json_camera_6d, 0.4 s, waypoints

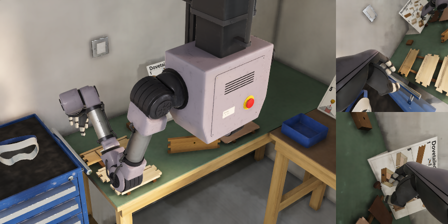R 83 -28 2176, 38 47 79, -71 -39 58, 37, tips 15 21 125, 23 73 125, 5 73 125, -11 40 66, -27 37 59. L -329 67 1697, 0 83 55, 8 55 -83, 35, tips 15 -22 124, 23 -72 125, 5 -72 125, -13 -71 122, -33 -72 110. Base. Camera 1281, 1 -83 -55
{"right": {"position": [0.083, -0.028, 2.176], "rotation": [-0.586, 0.788, -0.188, -0.714, -0.392, 0.581], "gripper": 0.037, "thumb": [0.015, 0.021, 0.125], "index": [0.023, 0.073, 0.125], "middle": [0.005, 0.073, 0.125], "ring": [-0.011, 0.040, 0.066], "little": [-0.027, 0.037, 0.059]}, "left": {"position": [-0.329, 0.067, 1.697], "rotation": [0.997, -0.040, 0.069, 0.079, 0.552, -0.830], "gripper": 0.035, "thumb": [0.015, -0.022, 0.124], "index": [0.023, -0.072, 0.125], "middle": [0.005, -0.072, 0.125], "ring": [-0.013, -0.071, 0.122], "little": [-0.033, -0.072, 0.110]}, "base": [0.000, 0.000, 0.000]}

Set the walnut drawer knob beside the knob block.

{"right": {"position": [0.082, -0.027, 2.176], "rotation": [-0.587, 0.787, -0.189, -0.714, -0.392, 0.580], "gripper": 0.037, "thumb": [0.015, 0.021, 0.125], "index": [0.023, 0.074, 0.126], "middle": [0.005, 0.073, 0.125], "ring": [-0.012, 0.040, 0.066], "little": [-0.027, 0.037, 0.059]}, "left": {"position": [-0.330, 0.067, 1.697], "rotation": [0.997, -0.039, 0.069, 0.079, 0.551, -0.831], "gripper": 0.034, "thumb": [0.015, -0.023, 0.125], "index": [0.023, -0.071, 0.126], "middle": [0.005, -0.072, 0.125], "ring": [-0.013, -0.072, 0.122], "little": [-0.034, -0.072, 0.110]}, "base": [0.019, -0.029, 0.012]}
